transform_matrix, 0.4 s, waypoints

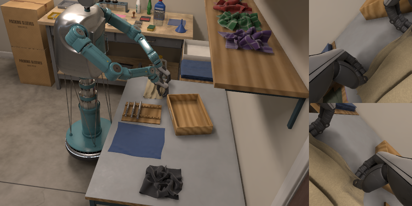R 588 -74 814, -1 0 -100, 100 7 -1, 6, tips 15 36 124, 21 58 125, 4 57 125. L 585 97 814, -3 0 -100, -100 7 3, 5, tips 15 -38 124, 20 -57 124, 4 -58 125. Base. Camera 683 -1730 1960, -7 80 -59, 99 13 6
right matrix: -0.070 0.997 -0.013 0.588 0.998 0.070 0.000 -0.074 0.001 -0.013 -1.000 0.814; gripper: 0.006; thumb: 0.015 0.036 0.124; index: 0.021 0.058 0.125; middle: 0.004 0.057 0.125
left matrix: -0.069 -0.997 -0.030 0.585 -0.998 0.069 0.000 0.097 0.002 0.030 -1.000 0.814; gripper: 0.005; thumb: 0.015 -0.038 0.124; index: 0.020 -0.057 0.124; middle: 0.004 -0.058 0.125
base: 0.000 0.000 0.000

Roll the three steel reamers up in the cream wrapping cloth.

right matrix: -0.070 0.997 -0.015 0.587 0.998 0.070 -0.001 -0.074 0.000 -0.015 -1.000 0.812; gripper: 0.000; thumb: 0.016 0.050 0.119; index: 0.020 0.048 0.122; middle: 0.004 0.051 0.123
left matrix: -0.069 -0.997 -0.031 0.585 -0.998 0.069 0.001 0.098 0.001 0.031 -1.000 0.813; gripper: 0.000; thumb: 0.017 -0.052 0.119; index: 0.020 -0.049 0.121; middle: 0.004 -0.053 0.124
